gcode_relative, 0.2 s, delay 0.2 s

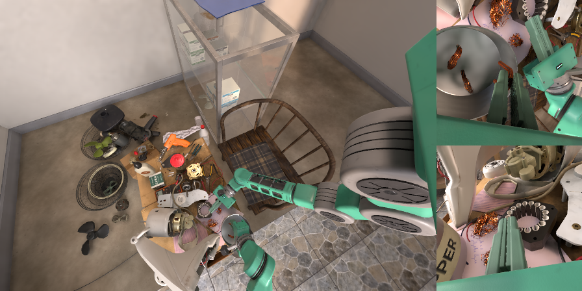R 266 -38 32, 37 88 -30, 92 -38 1, 0. L 151 -43 88, 40 -31 -86, 41 -78 47, 7. Base. Camera 224 -55 852, 16 -38 -91, -92 -39 0

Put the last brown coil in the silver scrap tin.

T1 G91 G1 X0.0 Y0.0 Z0.0 A0.0 B0.0 C0.0 S0.3
T2 G91 G1 X0.2 Y0.5 Z-15.1 A0.0 B0.0 C0.0 S0.0
